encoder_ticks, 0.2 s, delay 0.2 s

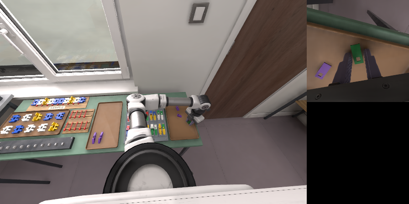R joints -16 69 101 105 111 91 -29, 585 -278 19, -3 9 -100, -89 -46 -2, 24. Torso joints 636. Base. Camera 244 -5 719, 61 -4 -79, -6 -100 0
1864,2832,3193,3245,3316,3086,1713,24,636,0,0,2048

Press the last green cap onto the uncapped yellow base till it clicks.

1863,2836,3188,3249,3311,3090,1711,0,636,0,0,2048
